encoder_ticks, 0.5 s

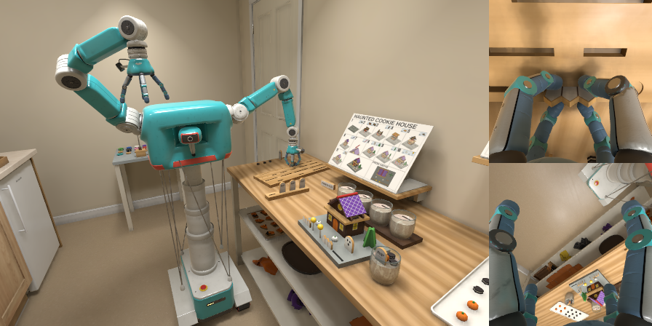R joints 131 62 -81 88 -48 110 151, 371 -195 531, 0 0 -100, 0 100 0, 126, tips 0 -73 123, 72 0 123, 0 72 123, -72 0 123. L joints 25 123 -107 114 -45 11 -85, 42 634 33, 1 0 -100, 80 -61 0, 28, tips 0 21 123, 21 0 123, 0 -21 123, -20 0 123. Torso joints 468. Base. Camera 1337 -236 598, -87 36 -33, 40 92 -5
3535,2751,1122,3049,1503,3304,3767,126,0,-73,123,72,0,123,0,72,123,-72,0,123,2330,3444,829,3339,1536,2175,1082,28,0,21,123,21,0,123,0,-21,123,-20,0,123,468,0,0,2048

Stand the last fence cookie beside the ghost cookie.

3535,2751,1122,3049,1503,3304,3767,126,0,-73,123,72,0,123,0,72,123,-72,0,123,2330,3445,830,3340,1536,2175,1083,8,0,9,124,12,0,123,0,-10,124,-11,0,124,468,0,0,2048
